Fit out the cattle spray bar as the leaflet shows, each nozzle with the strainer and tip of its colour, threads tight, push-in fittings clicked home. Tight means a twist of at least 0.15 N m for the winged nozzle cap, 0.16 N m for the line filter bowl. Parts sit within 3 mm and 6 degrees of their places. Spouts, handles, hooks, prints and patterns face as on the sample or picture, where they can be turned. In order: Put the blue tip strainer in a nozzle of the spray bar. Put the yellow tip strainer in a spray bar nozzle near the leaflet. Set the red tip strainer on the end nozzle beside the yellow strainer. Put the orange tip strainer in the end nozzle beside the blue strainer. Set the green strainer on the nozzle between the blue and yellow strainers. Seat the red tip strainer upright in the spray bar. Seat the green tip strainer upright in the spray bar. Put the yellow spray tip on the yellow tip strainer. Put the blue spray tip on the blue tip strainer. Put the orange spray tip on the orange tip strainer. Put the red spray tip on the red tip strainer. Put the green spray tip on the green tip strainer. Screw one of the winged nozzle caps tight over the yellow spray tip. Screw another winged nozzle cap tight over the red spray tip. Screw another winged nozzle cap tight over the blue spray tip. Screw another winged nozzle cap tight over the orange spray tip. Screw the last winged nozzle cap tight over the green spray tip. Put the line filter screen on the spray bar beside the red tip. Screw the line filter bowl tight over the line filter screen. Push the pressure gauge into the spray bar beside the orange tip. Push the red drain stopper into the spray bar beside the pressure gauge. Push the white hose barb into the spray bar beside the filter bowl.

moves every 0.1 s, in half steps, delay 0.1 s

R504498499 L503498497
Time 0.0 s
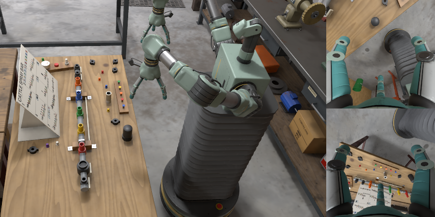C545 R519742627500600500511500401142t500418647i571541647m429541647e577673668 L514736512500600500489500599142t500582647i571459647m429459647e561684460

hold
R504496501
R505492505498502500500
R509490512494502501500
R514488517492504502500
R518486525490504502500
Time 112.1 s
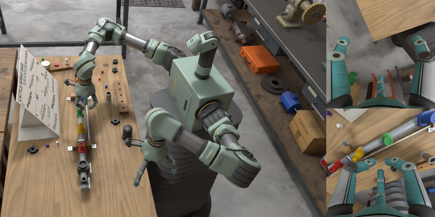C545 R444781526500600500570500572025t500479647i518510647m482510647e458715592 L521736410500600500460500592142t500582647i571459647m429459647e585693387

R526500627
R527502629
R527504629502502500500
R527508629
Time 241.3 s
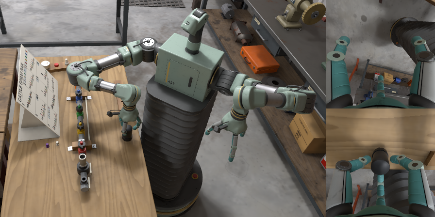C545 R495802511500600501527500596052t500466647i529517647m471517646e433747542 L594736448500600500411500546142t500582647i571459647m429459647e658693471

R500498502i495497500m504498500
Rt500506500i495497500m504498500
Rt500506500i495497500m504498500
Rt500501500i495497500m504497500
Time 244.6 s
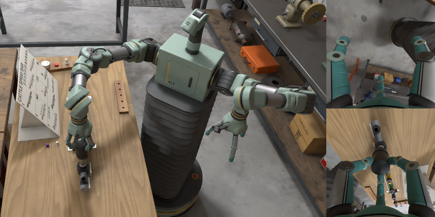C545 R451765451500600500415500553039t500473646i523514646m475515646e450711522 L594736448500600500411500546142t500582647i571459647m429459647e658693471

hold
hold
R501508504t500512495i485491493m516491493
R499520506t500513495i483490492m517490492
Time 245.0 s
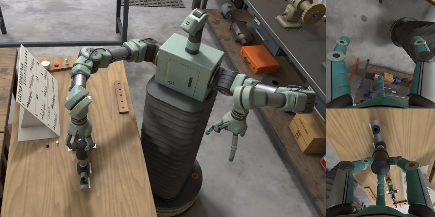C545 R451765451500600500415500552039t500473646i523514646m475515646e450711522 L594736448500600500411500546142t500582647i571459647m429459647e658693471

R500538508t500514495
R499548506
R499556506e491546496
R499558504
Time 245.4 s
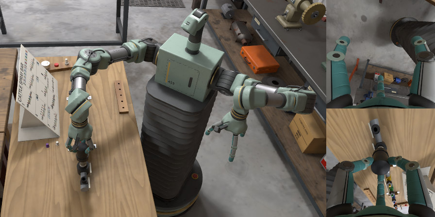C545 R451771452500600500415500552039t500473646i523513646m475515646e448714523 L594736448500600500411500546142t500582647i571459647m429459647e658693471

R499552504
R501542504
R501524504
R501510504
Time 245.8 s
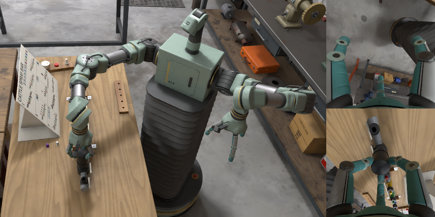C545 R451781452500600500415500552039t500473646i523513646m475515646e446721523 L594736448500600500411500546142t500582647i571459647m429459647e658693471

hold
hold
R501500506500544500500
R501500506500590500500
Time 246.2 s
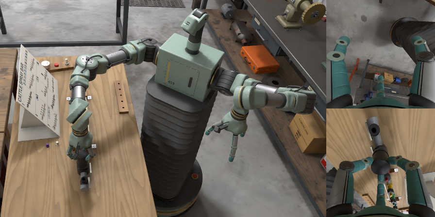C545 R451782452500600500415500552039t500473646i524513646m476514646e446722523 L594736448500600500411500546142t500582647i571459647m429459647e659693471

R499500506500624500500
R499500506500634500500
R501500506502636500500
R501498504502636500500i481492492m515489493
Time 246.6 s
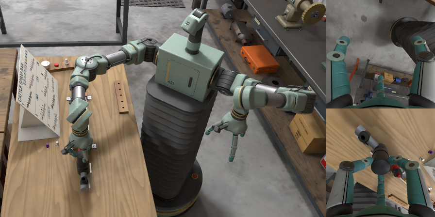C545 R451782452500600500461500592039t500473646i524512646m476515646e446723523 L594736448500600500411500546142t500582647i571459647m429459647e659693471

R501498504500636498500
R501498504500636500500e505526493
R501498506500636500500
R501498504500636500500
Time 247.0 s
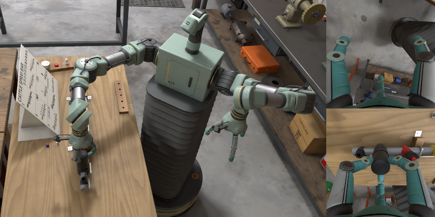C545 R451782452500600500541500591039t500473646i524513646m476514646e446726523 L594736448500600500411500546142t500582647i571459647m429459647e658693471

R501498504500634500500
R501498504500634500500
R501498504500634500500
R501498504500636500500
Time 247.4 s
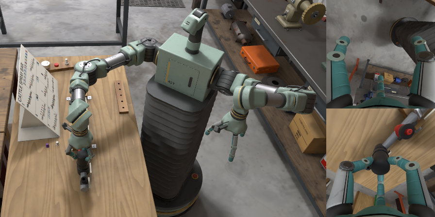C545 R451782452500600500595500533039t500473646i523513646m476514646e446729522 L594736448500600500411500546142t500582647i571459647m429459647e659693471

R501498504500636500500
R501498504500634500500
R501498504500634500500
R501498504500634500500
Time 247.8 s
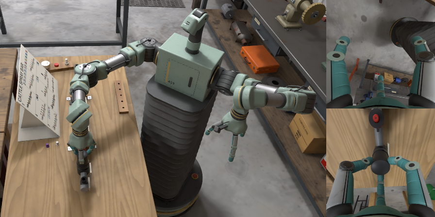C545 R451783452500600500588500453039t500473646i523513646m476514646e446732522 L594736448500600500411500546142t500582647i571459647m429459647e659693471

R499496504500636500500
R499496504500634500500e506508492
R499496504500634500500
R499496504498628500500t500510497i486493495m512491495
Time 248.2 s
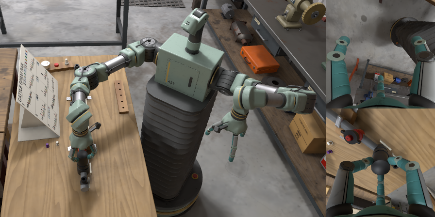C545 R451783452500600500526500403039t500473646i523514646m476515646e446735522 L594736448500600500411500546142t500582647i571459647m429459647e659693471

R499498504498590500500t500503499i495498499m504497499
R499500504500540500500t500499500i501500500m499500500
R499500504500468500500t500498500i502501500m498501500
R499500504500414500500t500497500i502502500m497501500
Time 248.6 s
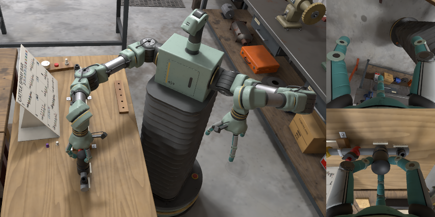C545 R451783452500600500469500405041t500472647i525514647m475515646e446737522 L594736448500600500411500546142t500582647i571459647m429459647e658693471

R499500504500378500500t500496500i503502500m497502500
R498498502500368500500t500495500i504502500m496503500
R500496502500364500500m498501500
R501498504500364500500
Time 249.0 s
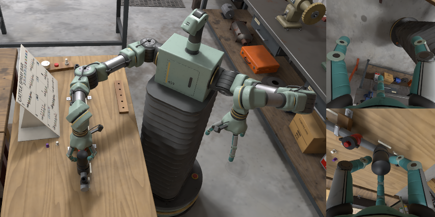C545 R451783452500600500529500404049t500468647i528516647m471517646e446734522 L594736448500600500411500546142t500582647i571459647m429459647e658693471

R501496504500364500500
R499498504500366498500
R498496502500366498500
R499498504500366500500
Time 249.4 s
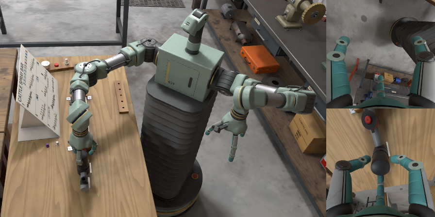C545 R451783452500600500590500456053t500465647i530518647m470518646e446730522 L594736448500600500411500546142t500582647i571459647m429459647e658693471

R501498504498364500500
R501498504498364500500
R501498504500364500500
R499496504500366500500
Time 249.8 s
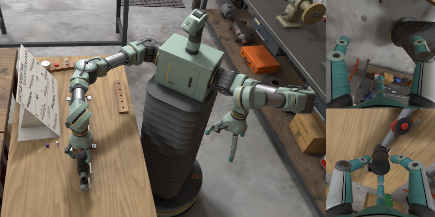C545 R451783452500600500593500536053t500465647i530518647m470517646e446727523 L594736448500600500411500546142t500582647i571459647m429459647e658693471

R501498504500366500500
R498498502500366500500
R500498502500364500500
R501496504500364500500
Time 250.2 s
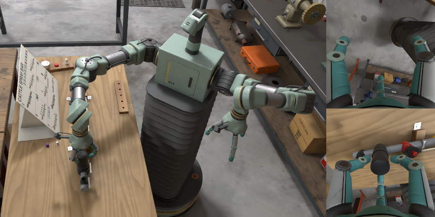C545 R451783452500600500537500593053t500465647i530518647m470517646e446724523 L594736448500600500411500546142t500582647i571459647m429459647e658693471

R501496504500364498500
R499496504500364498500
R499498504500366498500
R501498504500366500500
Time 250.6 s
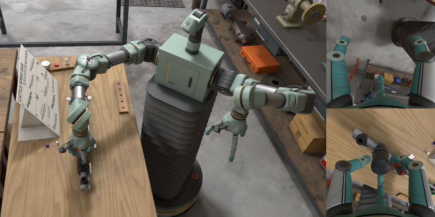C545 R451783452500600500457500590053t500465647i530518647m470517646e447721523 L594736448500600500411500546142t500582647i571459647m429459647e658693471

R501498504498364500500
R501498504500364500500
R499498504500364500500
R498498502500366500500t500503500i498498500m502498500
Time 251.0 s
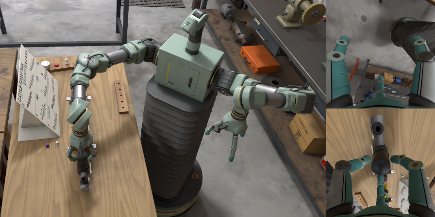C545 R451783452500600500405500530053t500465647i530518647m470517646e447719523 L594736448500600500411500546142t500582647i571459647m429459647e658693471

R498496502500366498500t500504499i494496498m504497499e505502495
R498496502500372498500t500502500i498499500m502499500
R499498504500410500500t500505499i494496498m506497499
R501498504500454500500t500500501i501501501m500500501
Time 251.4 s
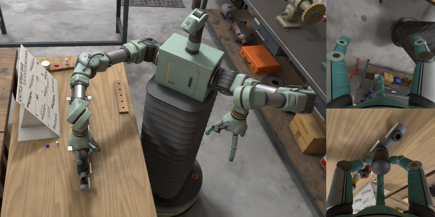C545 R451783452500600500413500452046t500468646i527515646m473516646e447718522 L594736448500600500411500546142t500582647i571459647m429459647e658693471

R501498504t500499500
Rt500499501i501500501m502499501
Rm504498500
Rm505497500
Rt500503499i496498499m503498499
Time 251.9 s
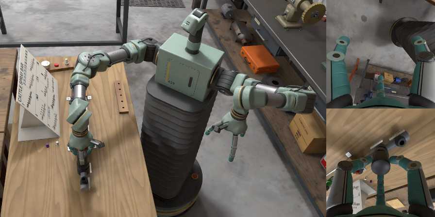C545 R451783452500600500424500435044t500469647i527515647m475514647e447718522 L594736448500600500411500546142t500582647i571459647m429459647e659693471

Rt500508497i490494496m510494496
Rt500513495i483490493m516491492
Rt500514495i482490492m518490491
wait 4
R501494504
hold
hold
R503494503498544500500
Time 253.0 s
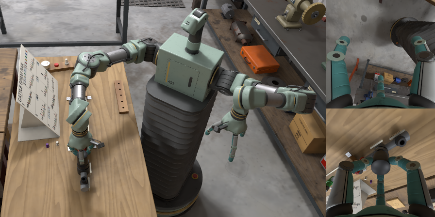C545 R451783452500600500424500435039t500472646i524514646m477513646e447718522 L594736448500600500411500546142t500582647i571459647m429459647e659693471

R503494503498590500500
R503494503500624500500
R501494504500632500500
R501494504500634500500
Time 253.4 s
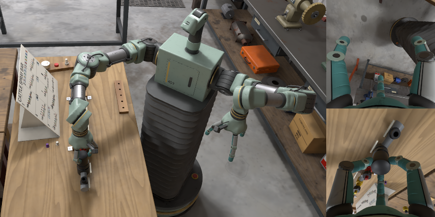C545 R451783452500600500402500481039t500472646i524514646m477514646e447718523 L594736448500600500411500546142t500582647i571459647m429459647e659693471

R501494504500636500500
R501494504500636500500
R501494504500636500500
R501494504500634502500
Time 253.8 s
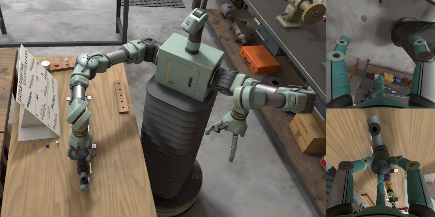C545 R451783452500600500419500559039t500472646i525514646m477514646e447720523 L594736448500600500411500546142t500582647i571459647m429459647e659693471

R501494504500634502500e505518493
R501494504500634502500
R499494504500636500500
R499494504500636500500
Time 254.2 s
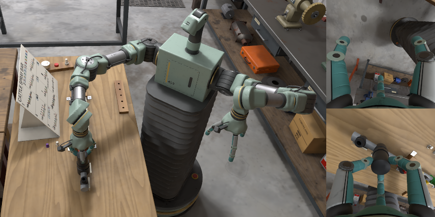C545 R451783452500600500488500599039t500472646i525514646m477513646e446722523 L594736448500600500411500546142t500582647i571459647m429459647e659693471

R499494504500636500500
R499494504500634500500i482492492
R499492506500634500500
R499492506500634500500
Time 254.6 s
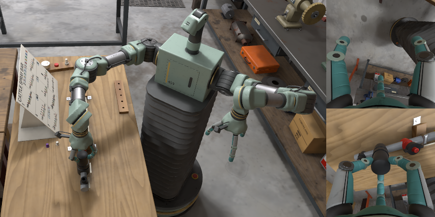C545 R451783452500600500564500577039t500472646i524514646m477513646e446725523 L594736448500600500411500546142t500582647i571459647m429459647e659693471

R499492506500636500500
R501492506500636500500
R501492506500636500500e506522490
R501492506500634500500
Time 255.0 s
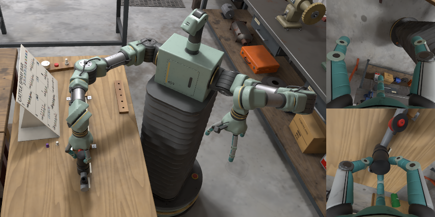C545 R451783452500600500600500505039t500472646i524514646m477513646e445727523 L594736448500600500411500546142t500582647i571459647m429459647e659693471

R501492506500634500500
R501492506500634500500
R501492506500634500500
R501492506500634500500
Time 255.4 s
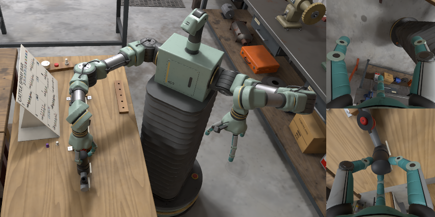C545 R451784452500600500572500431039t500473646i524515646m477514646e445731523 L594736448500600500411500546142t500582647i571459647m429459647e659693471

R501492506500634500500
R503492505500636500500
R503492505500628500500t500509497i487493495m513492495
R503494505500590500500t500503499i495497498m505497498
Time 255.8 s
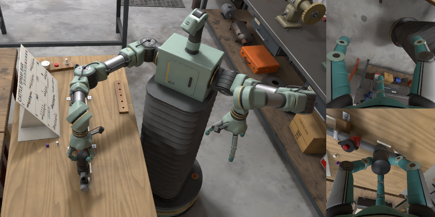C545 R451784452500600500499500400039t500473646i524515646m477514646e446734522 L594736448500600500411500546142t500582647i571459647m429459647e659693471

R503496503500538500500t500499500i501500500m499500500
R501496504500468500500t500498500i502501500m498501500
R501496504500412498500t500497500i502502500m498501500
R501498504500378498500t500496500i503502500m497502500
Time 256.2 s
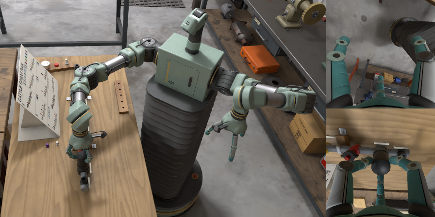C545 R451783452500600500484500401044t500471646i526516647m474515647e446735522 L594736448500600500411500546142t500582647i571459647m429459647e659693471

R501500504500368498500
R500500502498366500500m499501499e502488500
R498498502498364500500t500499500i501500500m499501500
R499498504500364500500t500499500i501500500m499501500
